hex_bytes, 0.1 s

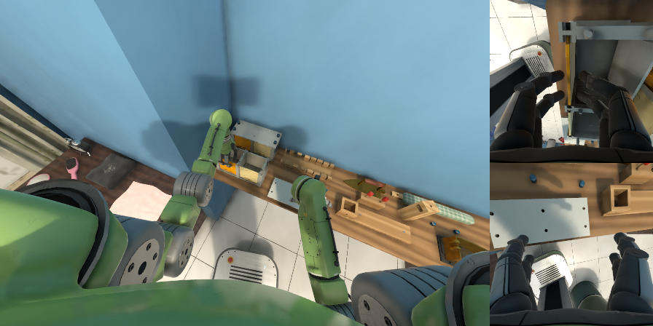R 275 667 235, 37 91 18, 84 -24 -49, 126, tips 18 -74 147, 18 74 147, -18 74 147, -18 -74 147. L -81 706 473, 7 99 -14, 45 9 89, 21, tips 19 18 147, 18 -19 147, -18 -19 147, -18 18 146. Base. Camera 1649, 0 84 55, 100 0 0

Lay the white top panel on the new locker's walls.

8008008008008008000008008008008008008008008008008008008007DD77A7A07D9832801D5A800800800800800800800800800800800800800800800
